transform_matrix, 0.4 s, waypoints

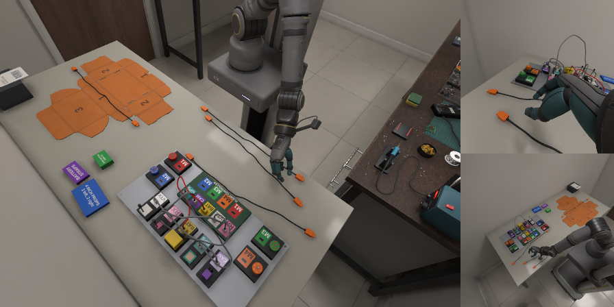R 356 415 90, 10 57 -81, 99 -8 7, 12, tips 13 22 105, 13 57 105, 5 36 62. Base. Camera 748 511 696, -45 -36 -82, -67 74 5
matrix: 0.024 0.994 0.104 0.356 0.816 -0.079 0.572 0.415 0.577 0.071 -0.813 0.090; gripper: 0.012; thumb: 0.013 0.022 0.105; index: 0.013 0.057 0.105; middle: 0.005 0.036 0.062
base: 0.000 0.000 0.000

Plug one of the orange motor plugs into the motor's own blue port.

matrix: 0.185 0.949 0.256 0.341 0.680 -0.312 0.664 0.439 0.710 0.051 -0.703 0.037; gripper: 0.011; middle: 0.005 0.036 0.061
